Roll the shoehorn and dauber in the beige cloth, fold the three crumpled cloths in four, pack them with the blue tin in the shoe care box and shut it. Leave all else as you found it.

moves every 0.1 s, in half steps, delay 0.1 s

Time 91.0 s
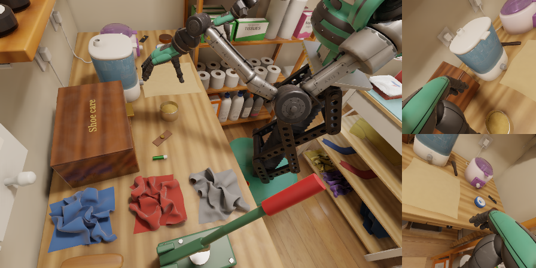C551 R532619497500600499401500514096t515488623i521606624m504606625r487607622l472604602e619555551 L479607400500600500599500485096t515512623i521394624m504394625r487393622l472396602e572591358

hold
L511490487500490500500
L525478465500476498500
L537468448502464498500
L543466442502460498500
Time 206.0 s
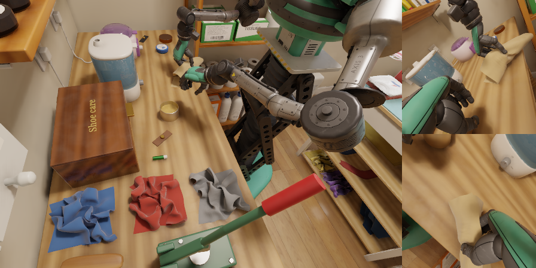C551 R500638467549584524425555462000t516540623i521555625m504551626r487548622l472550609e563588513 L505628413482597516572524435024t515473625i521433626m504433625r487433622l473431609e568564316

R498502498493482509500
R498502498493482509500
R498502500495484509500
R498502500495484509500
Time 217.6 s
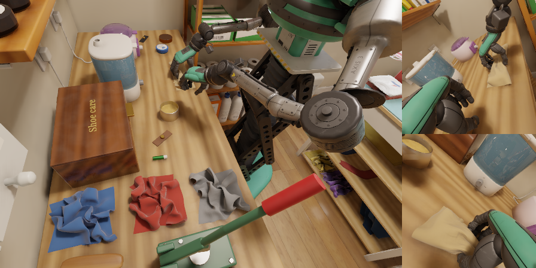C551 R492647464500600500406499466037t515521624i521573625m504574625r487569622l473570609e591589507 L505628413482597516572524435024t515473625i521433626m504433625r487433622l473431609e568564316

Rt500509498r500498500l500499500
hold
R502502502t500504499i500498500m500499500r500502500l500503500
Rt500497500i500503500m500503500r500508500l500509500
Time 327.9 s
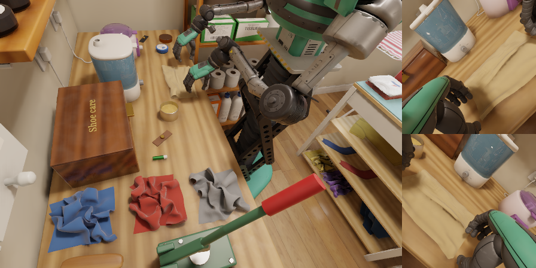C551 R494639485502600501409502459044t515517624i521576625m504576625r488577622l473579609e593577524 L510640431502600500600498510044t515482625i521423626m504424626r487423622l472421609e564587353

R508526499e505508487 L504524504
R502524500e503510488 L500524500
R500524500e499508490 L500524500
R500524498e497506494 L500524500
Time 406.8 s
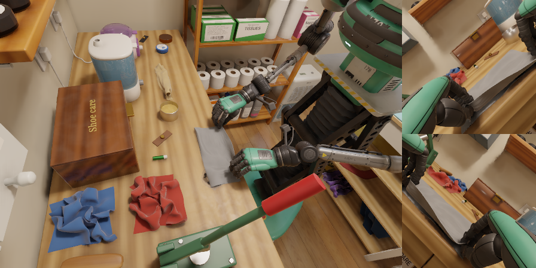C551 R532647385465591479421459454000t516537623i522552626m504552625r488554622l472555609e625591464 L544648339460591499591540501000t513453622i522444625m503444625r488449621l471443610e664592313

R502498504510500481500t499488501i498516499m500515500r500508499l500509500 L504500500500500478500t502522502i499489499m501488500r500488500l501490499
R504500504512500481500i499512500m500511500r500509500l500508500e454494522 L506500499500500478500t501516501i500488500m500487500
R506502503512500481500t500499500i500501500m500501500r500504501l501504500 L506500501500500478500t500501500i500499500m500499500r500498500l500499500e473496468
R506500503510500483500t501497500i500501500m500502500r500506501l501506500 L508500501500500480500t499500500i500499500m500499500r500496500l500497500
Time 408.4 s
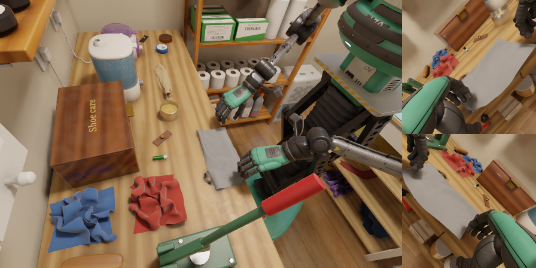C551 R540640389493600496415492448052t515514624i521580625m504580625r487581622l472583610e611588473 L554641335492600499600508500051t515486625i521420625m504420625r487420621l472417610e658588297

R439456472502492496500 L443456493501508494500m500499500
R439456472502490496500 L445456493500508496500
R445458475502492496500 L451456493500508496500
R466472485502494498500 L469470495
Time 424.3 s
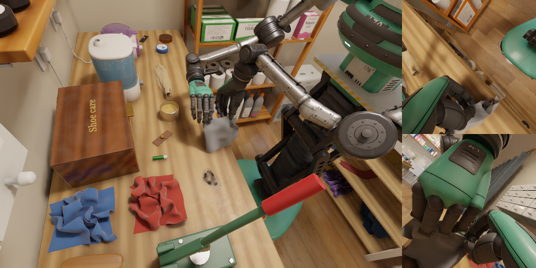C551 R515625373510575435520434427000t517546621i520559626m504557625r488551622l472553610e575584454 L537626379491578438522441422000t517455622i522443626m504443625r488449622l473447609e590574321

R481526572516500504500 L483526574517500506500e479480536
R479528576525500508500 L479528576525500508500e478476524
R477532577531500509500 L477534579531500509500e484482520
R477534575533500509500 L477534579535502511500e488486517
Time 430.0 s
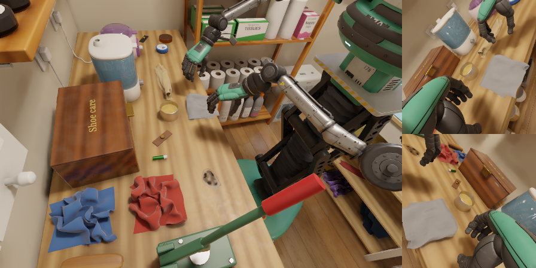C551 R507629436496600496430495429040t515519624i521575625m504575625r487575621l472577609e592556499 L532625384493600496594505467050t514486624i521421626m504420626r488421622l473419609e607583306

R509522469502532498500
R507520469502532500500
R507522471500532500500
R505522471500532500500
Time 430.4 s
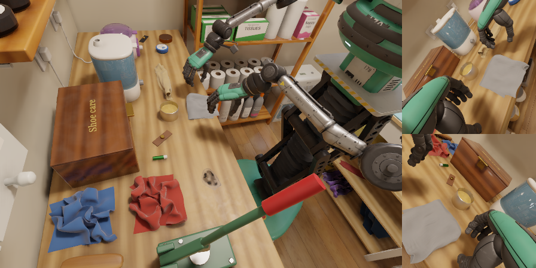C551 R509634431497600497416496445040t515519624i521575625m504575625r487575621l472577609e596566494 L532625384493600496594505467050t514486624i521421626m504420626r488421622l473419609e607583306

R505522471502532500500
R507520471502532500500
R507520471502532500500
R507522471502530500500
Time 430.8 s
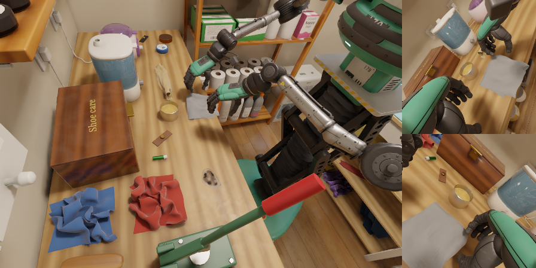C551 R510638425497600498406497465040t515519624i521575625m504575625r487575621l472577609e601577485 L532625384493600496594505467050t514486624i521421626m504420626r488421622l473419609e607583306

R504532480502520500500
R503542488
R502540498
R500530502
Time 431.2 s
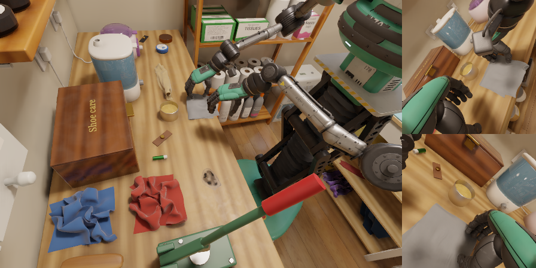C551 R511645422498600499403498477040t515519624i521575625m504575625r487575621l472577609e603583478 L532625383493600496594505467050t514486624i521421626m504420626r488421622l473419609e607583306

R492516519 L500500500
R483508536
R477502550
R477502554
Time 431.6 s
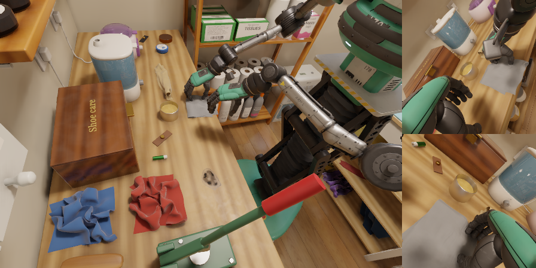C551 R509648426497600499403497476040t515520624i521574625m504574625r487575621l472577609e601581480 L532625383493600496594505467050t514486624i521421625m504420626r488421622l473419609e607583306

R486502540
Ri500500501
hold
R500502502
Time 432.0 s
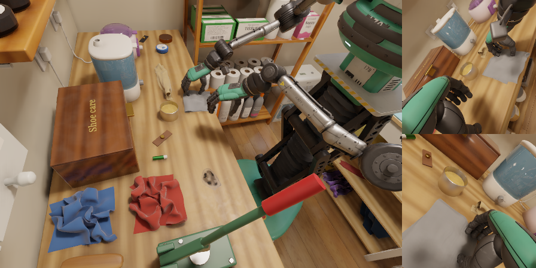C551 R506647432497600499403497476040t515520624i521574626m504574625r487575621l472577609e601579483 L532625384493600496594505467050t514486624i521421625m504420626r488421622l473419609e607583306

Rt499499500m501500501
R495504515 L496498480502496500500t501496500i500501500m500501500r500502500l500503500
R491504533 L493496446506486499500t501490499i500504499m500503499
R487504551 L490494415508478499500t501497500i500501500m500501500r500502500l500502500
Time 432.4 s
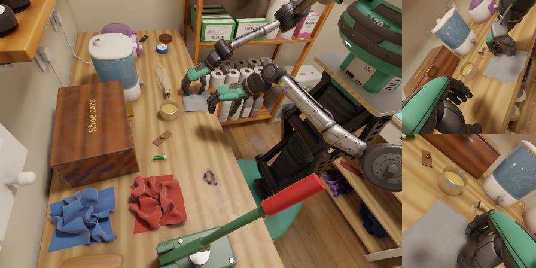C551 R506648433497600499403497476039t515520624i521574626m505574626r487575621l472577609e600578484 L532624381493600497595506469048t515484624i521421625m504421626r488421622l473420609e609583304

R487502555i500501499 L487494405508474501500t500492499i500504500m500503499
R484502564m499501500 L486492401506476501500t499500500i500501500m500502500r500502500l500502500
R483504570 L490494398502476502500t500498500m500501500r500504500l500503500e531486449
R479504576t499499501 L490494396500474502500t501490498i500506499m500504499r500503500e531482449
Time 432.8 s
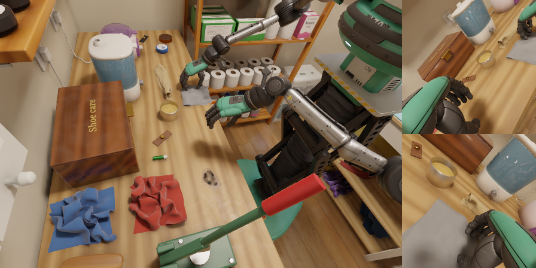C551 R503648444497600500403497476040t515520624i521574625m504574626r487575621l472577609e599573489 L529623362493600501599507485038t515478624i521425625m504424625r488424622l473422609e616581293

R479504578 L490496396500474502500t500502500i500499500m499500500
R484492564t498498501 L490496398500476502500t500495499i500503500m500502500r500502500l500502500
R491474535 L491496402498476504500t499505502i500500501r500502500l500502500
R499468510i500500501 L491496425498480504500t500499500i500501500m500501500
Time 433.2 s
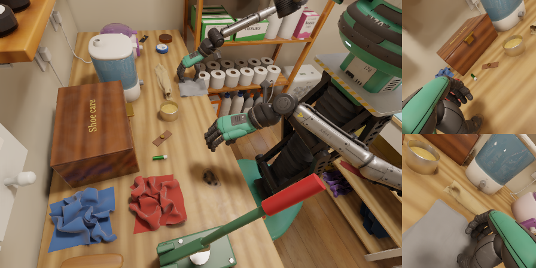C551 R499647457497600499403497477041t514519625i521575625m504575626r487575621l472577609e597567493 L527622341491600500600509503033t515474623i521427625m504425625r488427622l473425609e622578285

R500478500t501500499 L496498460t501490498i500505499m500503499
R500492500t501501499 Lt500501500i500501500m500500501
L500498500t500505501m500502501
hold
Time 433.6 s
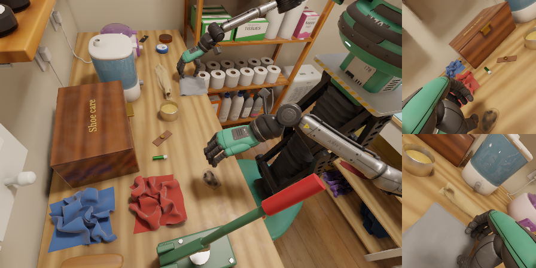C551 R499643458497600500403497476041t515519624i521575626m504575626r487575621l472577609e597566494 L527622334490599499599510509028t515472623i521429625m504427625r488428622l473426609e624577284

R500500500 Lm500502500
hold
R503488490498496500500 L499500492500498500500t500498500i500501500r500502500l500502500
R507470473498490502500 L500500478500494502500t500493498i500503499m500502499
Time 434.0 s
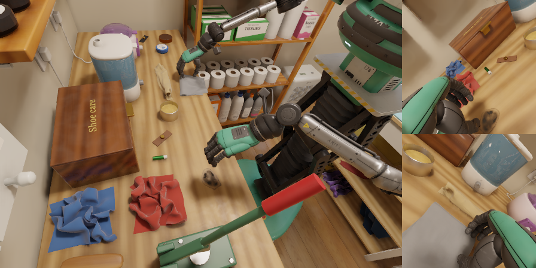C551 R499643458497600500403497476041t515519624i521574626m504575626r487575621l472577609e597565495 L527622334490599499599510509034t515478624i521429625m504429626r488428622l473426609e624577284

R510456461499484506500 L499500464500492502500t500498500i500501500m500501500l500502500
R512450455499482506500 L500500460500492502500t500494499i500503500m500503500
R511456443499484506500t500505500i500495499m500495499r500495500l500496500 L499500466500494502500t500501501i500500501m500502500r500502500l500502500
R512466418496486504500 L500500474t500498500i500501500l500502500
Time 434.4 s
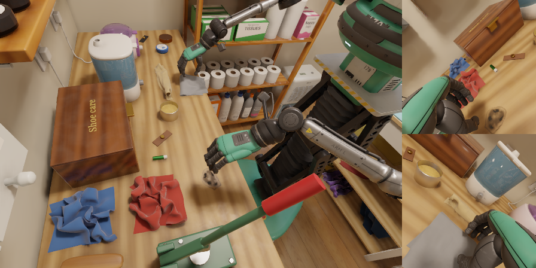C551 R501634450494600498406494466040t515519624i521574626m504575626r487575621l472577609e597561497 L526622327489599498598511515026t515472624i521431625m504431625r488430622l473428609e626576281

R516478398496488502500i500496500l500496500 L498500480t501490498i500506499m500504499r500502500l500502500
R516480392496490504500t501506499i500497500 L500500482t500498500i500502500m500501500
R516482390498490504500t500501500i500499500 L500500484498498502500t500503500
R516482390498490504500t501505499i500497499m500499500 L500498484t499507501
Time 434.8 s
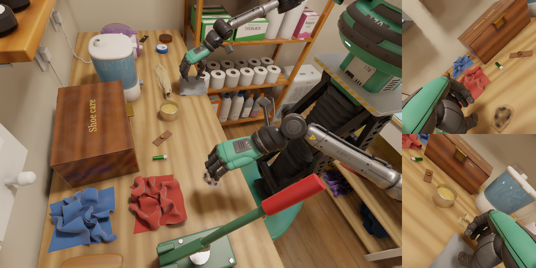C551 R504630431491600496409490459029t515526624i521569625m504570625r488570621l472572609e597569491 L526622323488599498598512515019t516468623i521434625m504433625r488432622l473430609e628575280

R516482390498488504500t500498500i500501500 L498498484e501490490
R516482392496488504500 L498498482500498500500
R516480392496490504500 L500500482
R516480392496490504500t500499501 L500500484
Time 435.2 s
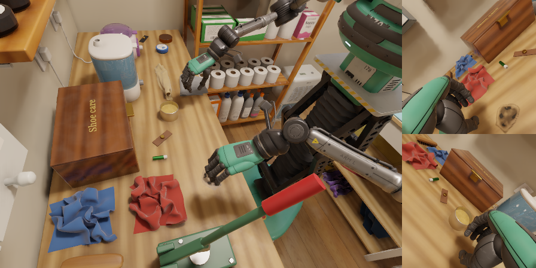C551 R507626409489599494413487452029t515525624i521569625m504569625r488570621l472572609e594578481 L526622320487599497598513517025t515473624i521433625m504433625r488432622l473430609e628573278

R516480392498490504500 L500500484500498502500
R516482392498488502500 L498500484
R518482392498488502500 L500500484
R516482394496488504500 L498498482
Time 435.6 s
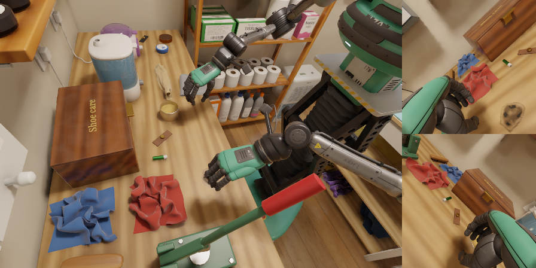C551 R510622387487599492417485446030t515524625i521569625m504569625r488570621l472572609e589585468 L526622316487599497597514518025t515473624i521433625m504433625r488432622l473430609e630572277

R514484414 L499498486
R508490455498496502500
hold
hold
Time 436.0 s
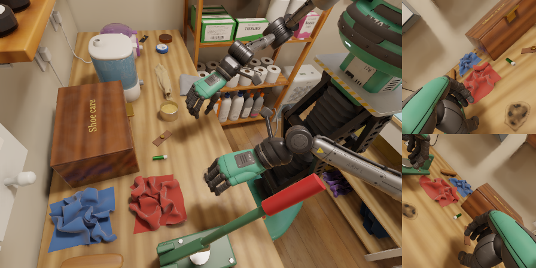C551 R512620373486598490420483443030t515525625i521569625m504569625r488570621l472572609e587588461 L525622314487599497597514518025t515473624i521433625m504433625r488432622l473430609e630572276

hold
hold
R504504496 L477518490501498494500t500501500i500499500m500499500r500499500l500499500
R507506491502500498500 L450536481503498488500
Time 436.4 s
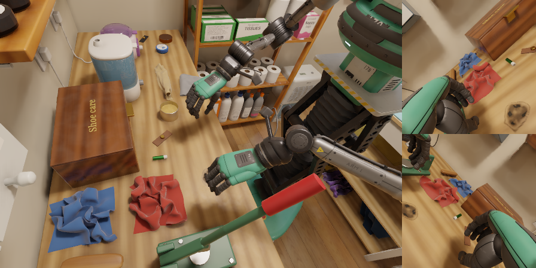C551 R512620373486598490420483443030t515525625i521569625m504569625r488570621l472572609e587588461 L525622314487599497597514518025t515473624i521433625m504433625r488432622l473430609e629572277

R511508489 L433544474503500486500i500499500
R509506491502500498500 L433544474503500486500
R511506491502500498500 L435544474503500486500
R511504491502500498500 L438544478503500486500
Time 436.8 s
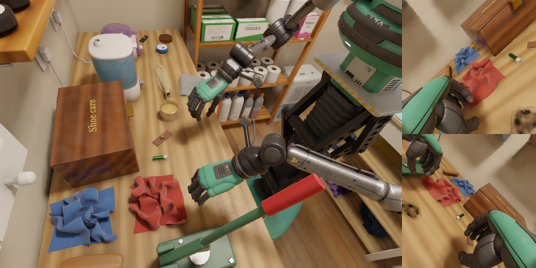C551 R514622371487599491420484442030t515525625i521569625m504569625r488570621l472572609e588589459 L513631309497600499598503519027t515474624i521432625m504432625r488431622l473429609e616573283

R513504491502500498500 L444554479
R511506491502500498500 L452564484
R511506491502500496500 L471562491500500500500
R511506491 L486548497
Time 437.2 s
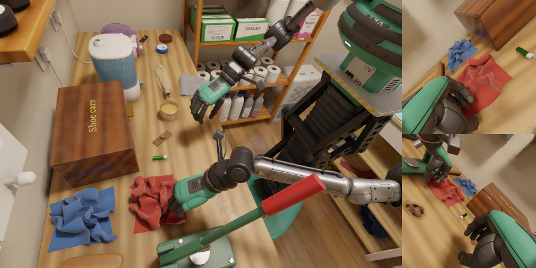C551 R517623369489599492419486442030t515525625i521569625m504569625r488570621l472572609e588590457 L503643306503600500598497518027t515474624i521432625m504432625r488431622l473429609e606574292

R511506491502500498500 L498536498
R513506491502500498500 L502528500
R511506491502500498500 L502516498
R511506493502500498500e496500496
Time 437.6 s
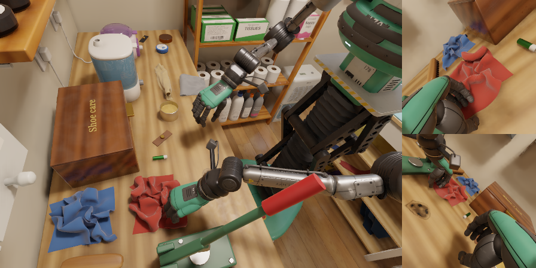C551 R519624368491599493419489442030t515525625i521569625m504569625r488570621l472572609e589590456 L502650305503600501598497518027t515474624i521432625m504432625r488431622l473429609e604575294

R506504495502500498500
Li500499500
hold
L502502500m500499501
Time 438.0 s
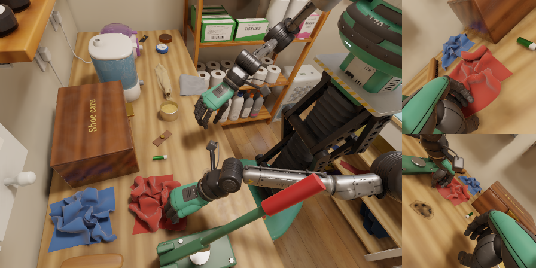C551 R520625367492600494419490442030t515525625i521569625m504569625r488570621l472572609e588590456 L502650305502600500598498518027t515474624i521433625m504432625r488431622l473429609e604575294

hold
R504500498 L510502503
R508504495502500498500 L529502509e522504482
R511506491 L544502514
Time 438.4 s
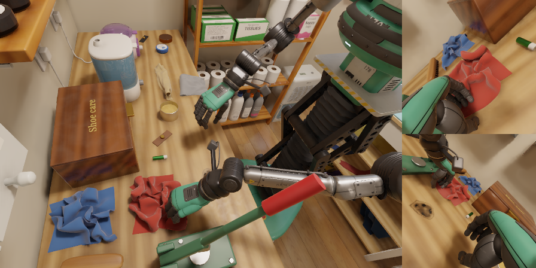C551 R521625366493600494419491442030t515525625i521569625m504569625r488570621l472572609e588590455 L504650306502600500598498518027t515474624i521432625m504432625r488431622l473429609e606575293

R511506491502500498500 L552502515m500499500
R511506491502500498500 L560502518
R511506491502500498500 L571502525
R511506491502500498500 L579502531
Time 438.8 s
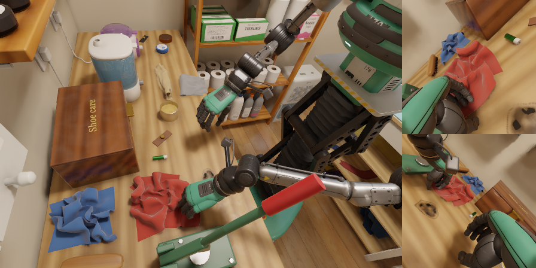C551 R523627365494600496419493442030t515525625i521569625m504569625r488570621l472572609e588591454 L515650310502600500598498518028t515474624i521431625m504431625r488431622l473429609e616578288

R511506491502500498500 L583502530
R511506491502500498500 L583502530
R511506491502500498500 L583502532500500498500m500501500e556498477
R511506491502500498500 L583502532
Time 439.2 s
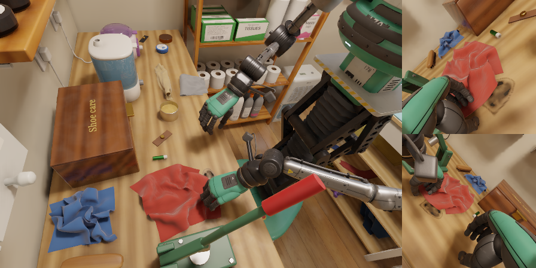C551 R525628363496600497419495442030t515525625i521569625m504569625r488570621l472572609e589591452 L531650316502600500598498518028t515474624i521431625m504431625r488431622l473429609e629579283

R511506491502500498500 L585502530
R507504493502500498500 L567502524
R504502496 L537502512i500501500
Lm500501501
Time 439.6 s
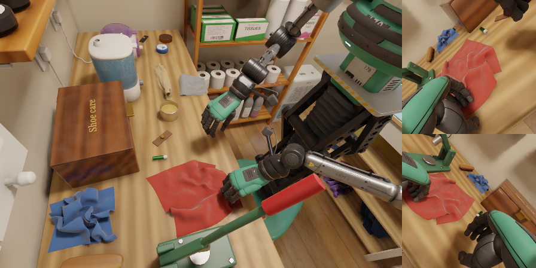C551 R527629362497600498419496442030t515525625i521569625m504569625r488570621l472572609e589592451 L544649321502600500598498518028t515474624i521431625m504431625r488431622l473429609e637578281

hold
hold
hold
R503500492500496500500 L504482502500504502500t500501500i500499500m500498500r500499500l500499500
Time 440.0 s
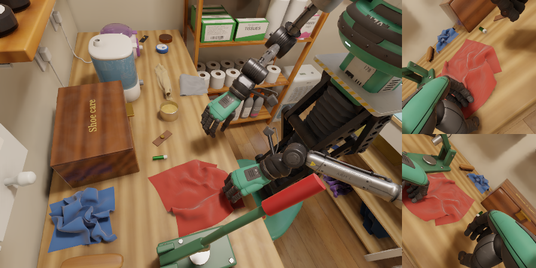C551 R527629361497600498419496442030t515525625i521569625m504569625r488570621l472572609e589592451 L544649321502600500598498518027t515474624i521432625m504432626r488431622l473429609e637578281

R506504481500492500500 L508462497500508504500t500503500i500497500m500496500r500497500l500497500
R505508471500490498500 L516444480499516506500t500504501i500496500m500495500r500496500l500496500
R501512468502492496500 L526442461499524506500m500497500
R499514466504492496500 L535442448500528504500t500502500
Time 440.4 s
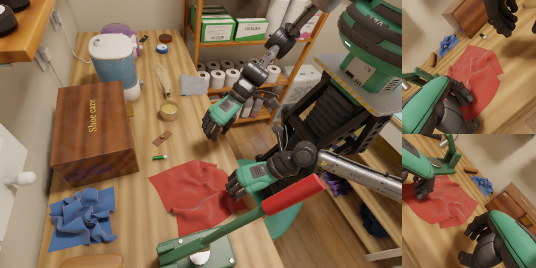C551 R528631357498600498422498437030t515525625i521569625m504569625r488570621l472572609e587592447 L547640317499600499600501508035t515478625i521429625m504428626r488427622l473426609e642571274

R501514468504494498500 L533446451500526504500
R500508480502496498500 L521466468500516502500
L509486489
R498500502
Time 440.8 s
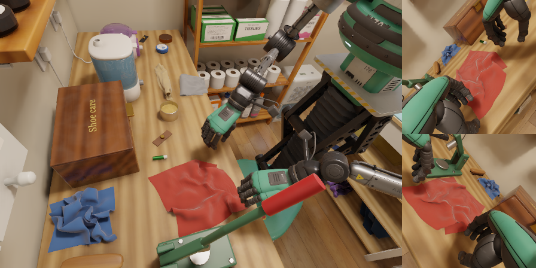C551 R528632352500600500424500435030t515525625i521569625m504569625r488570621l472572609e586592443 L551633310497600500600503496035t515479624i521428625m504428626r488427622l473425609e647560266

L498500502500500500500
L500500500
hold
R497510494t500497500i500503501m500503501r500503500l500503500 L497510494500500498500t500501500i500499500m500499500r500499500l500499500
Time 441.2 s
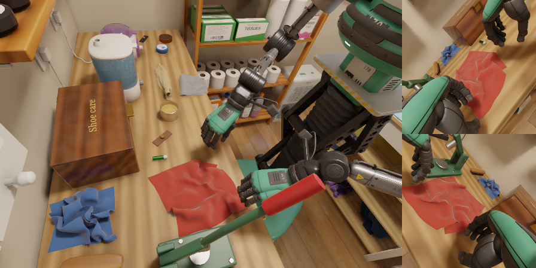C551 R528633352500600500424500435030t515525625i521569625m504569625r488570621l472572609e586592443 L551633310497600500600503496035t515479624i521428625m504428626r488427622l473425609e647560266

R491528487502502500500i500503501 L489528489501498494500
R486544477502502498500i500502500 L484544483501496492500i500499500
R483548473502502498500m500501500e485496469 L482548482499494492500
R488548479502502498500t500498500i500501500m500502500r500501500l500501500e482494478 L486548483499496494500t500501500i500499500m500499499r500499500l500499500
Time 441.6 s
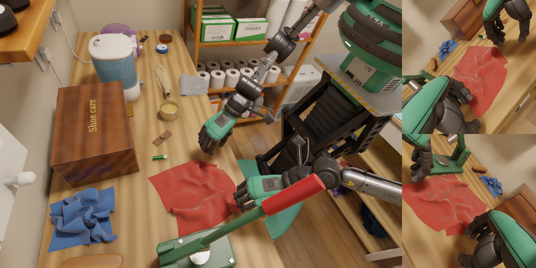C551 R525640349502600501423502436035t515522625i521572626m504572626r487573621l472575609e584591438 L549640308501600500600499498037t515479624i521427625m504427626r488426622l473424609e644564268

R493542491i500501500 L493544491
R498538498500500500500i500501500 L498538498i500499500m500499500l500499500
R500530502 L502532502
R500520500 L502522502
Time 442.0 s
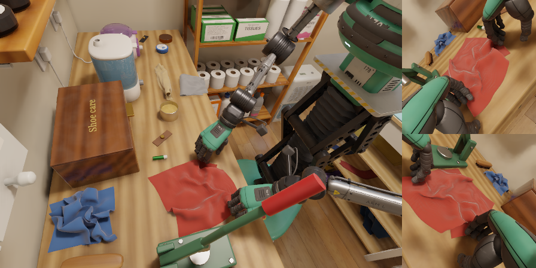C551 R524648347502600502423503436038t515520625i521573626m504574626r487574621l472576609e583591436 L548649307503600500600497499039t514480624i521426625m504426625r488425622l473423609e642568271

hold
R500504500
Ri500501500
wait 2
R506502516t500498500i500504500m500502500r500502500l500502500 Lt501502500i500498500m500498500r500499500l500499500
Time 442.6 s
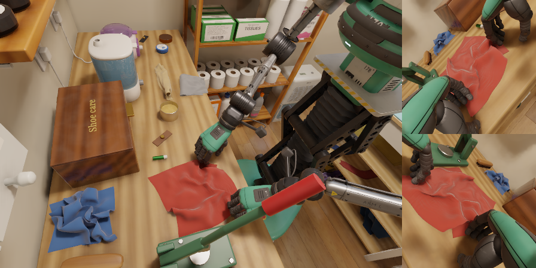C551 R524649347502600501423502436038t515520625i521572625m504574626r487574621l472576609e583591436 L548650307502600500600498499039t514480624i521426625m504426625r488425622l473423609e642568271

R513502529 L504502498
R516504537i500504501 L506502499l500499500
R516504539t500498500i500503501m500502500r500502500l500502500 L508502499t500503500i499496500m500496500r500498500l500497500
R518504540t500498500i500502500m500502500r500502500l500502500 L508502499t500502500r500498500e500494496
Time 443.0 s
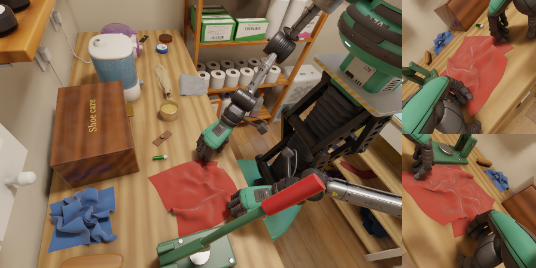C551 R526649352501600501423502436043t515518625i521578626m504575626r487576621l472578609e586592442 L549650307502600500600498499042t515482624i521424625m504424625r488424622l473422609e643568271

R520504542r500502500 L508502499m500497500e500492496
R522504544 L508502499i500499500
R520504542i500498500 L508502499
R515504527
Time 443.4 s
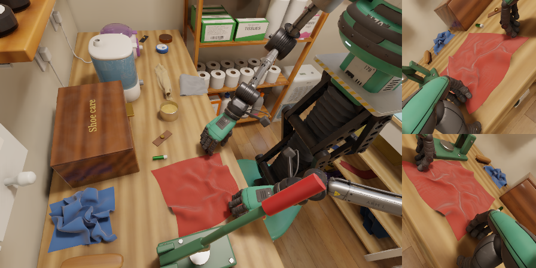C551 R530649360501600501423502436047t515517625i521580625m504577626r487578621l472579610e589592450 L550650307502600500600498499048t515483624i520421625m504421625r488423622l473420609e643567270

Ri500497500 Li500501500
R502504504i500496500 L502502500i500502500m500501501
Lm500502501
Li501503500
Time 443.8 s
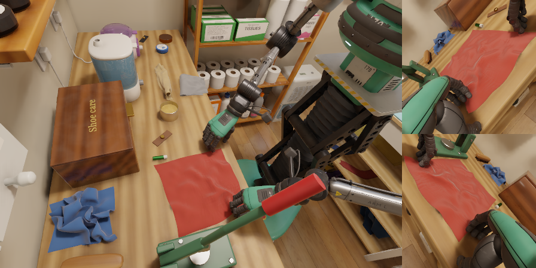C551 R531649362501600501423502436046t515517625i521579625m504577626r487578621l472579610e590592452 L550650307502600500600498499047t515483624i521421625m504421625r488423622l473420609e644566270

Ri500497500
R511504505t500496500i500501500m500504500r500504500l500504500 L510502501t500504500i500497500m500497500r500496500l500496500
R525504510i500502500 L525502506i500496500
R540504514i501503500 L537502509m500496500
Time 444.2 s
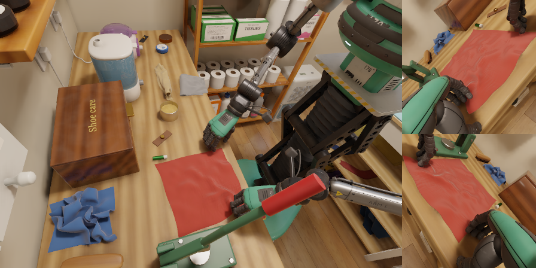C551 R533649363501600501423502436051t515514625i521580625m504580626r487580621l472582610e591592453 L552649307502600500600498499051t515486624i521420625m504419625r488420622l472417609e645566270

R546504516 L543502510
R548504516t501495500i501504500m500505500r500504500l500504500 L545502510t500505500i500495500m500495500r500495500l500496500
R546502516i500505500r500505500l500505500 L545502510m500495500
R544502514m501505500r500504500 L543502512
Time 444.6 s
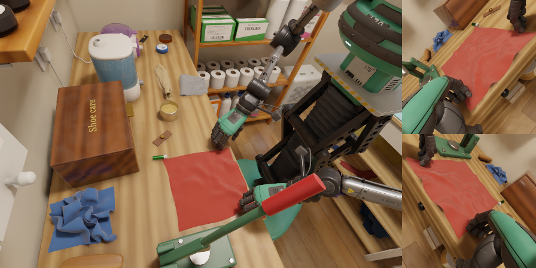C551 R542649366501600501423502436060t515510625i522586625m504585626r487584621l472587610e597592457 L561649309502600500600498499061t515490624i521416625m504413625r488415622l472413609e650564269

R544502514m501503499 L543502512
R535502511 L535502509
R521502506m500500499 L520502504m501502501
R508500501498502502500t500498500i500501500m500500501r500502500l501502499 L508498501500500502500t500502500i500498500m501500501r500498500l500498500
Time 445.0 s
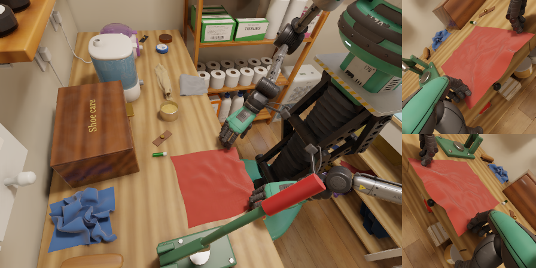C551 R548649368501600501423502436064t515509625i521588625m505588625r487586621l472588610e601592460 L567649311502600500600498499063t515492624i521415625m504411625r488414622l472412609e654562268

R506494501493506509500 L504494502499498510500
R508488499489508513500i499500500 L506488501500498518500
R508484499487510515500 L508484501500498522500m499501499
R508486497488510517500t500498500m500501500r500501500 L506486501500498522500t500502500i500499500m499500499r500499500l500499500
